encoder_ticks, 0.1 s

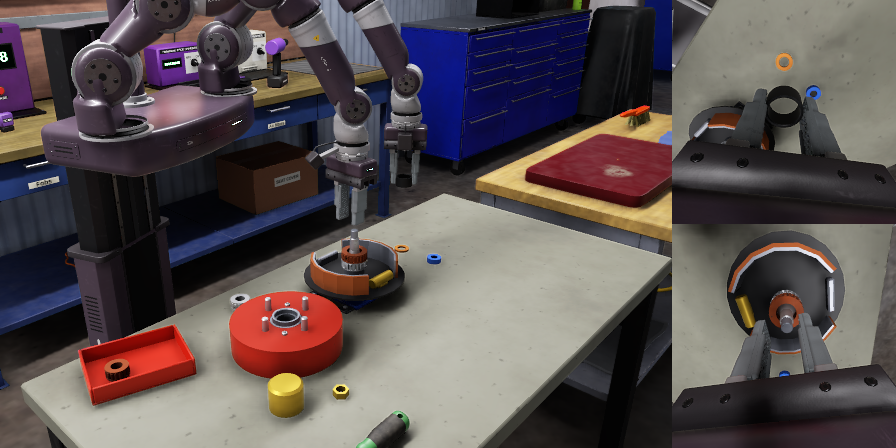R joints -32 45 21 85 -1 30 -37, 428 36 179, -1 -2 -100, -93 36 1, 32. L joints 13 30 45 74 0 31 -87, 465 280 186, 0 0 -100, 96 27 0, 37. Torso joints 906. Base. Camera 869 -1058 668, -36 84 -40, 92 39 -1
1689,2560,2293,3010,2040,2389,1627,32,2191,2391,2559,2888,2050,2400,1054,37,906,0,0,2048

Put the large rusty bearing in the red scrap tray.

1674,2576,2283,2986,2049,2402,1635,32,2191,2390,2559,2888,2051,2400,1054,27,906,0,0,2048
